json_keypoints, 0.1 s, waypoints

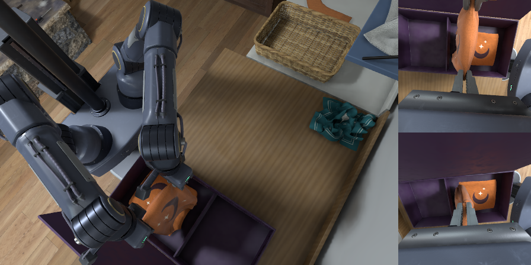R 480 -218 275, 0 0 -100, -100 0 0, 8. L 481 -80 275, 0 -17 -98, -100 0 0, 7. Base. Camera 684 -99 944, -31 24 -92, 81 57 -13
{"right": {"points": [480.5, -218.0, 394.7, 494.1, -218.5, 274.7, 465.8, -218.5, 274.8]}, "left": {"points": [481.4, -59.2, 393.5, 467.7, -80.0, 275.3, 494.3, -79.9, 275.2]}, "base": [0.0, 0.0, 0.000]}

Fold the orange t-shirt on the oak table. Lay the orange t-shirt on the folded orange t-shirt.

{"right": {"points": [503.0, -216.6, 349.7, 516.4, -217.7, 229.8, 491.6, -217.7, 229.6]}, "left": {"points": [504.1, -58.7, 348.2, 491.3, -79.0, 230.0, 516.2, -79.0, 229.9]}, "base": [-0.1, -0.5, 0.000]}
